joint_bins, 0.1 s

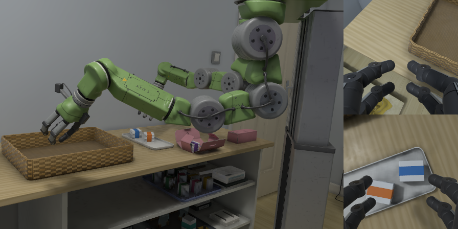R joints 37 22 58 19 58 -111 57, 593 -472 926, 31 22 -92, 55 -83 -1, 79, tips 18 -48 146, 18 48 146, -18 47 146, -18 -47 146. L joints 17 -15 76 53 45 -93 93, 639 286 984, 63 -11 -77, -18 -98 0, 17, tips 18 17 147, 18 -16 147, -18 -16 147, -18 17 146. Torso joints 712. Base. Camera 94 1146 1242, 21 -96 -18, -97 -23 6

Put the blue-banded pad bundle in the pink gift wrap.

125 144 106 124 122 141 121 161 128 128 128 128 128 128 128 128 128 128 128 128 128 128 128 128 128 128 128 34 128 128 128 128 128 128 128 128 128 128 128 128 128 128 128 128
